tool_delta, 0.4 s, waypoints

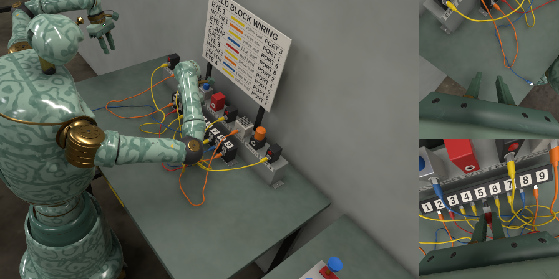R 45 935 1058, 18 98 12, 58 -1 -82, 13. L -329 864 1334, 31 94 -14, -44 1 -90, 32. Base. Camera 1937, 8 71 70, 99 -12 0

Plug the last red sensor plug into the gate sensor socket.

R548484527501501497487 L500500500500500500500 B500500500
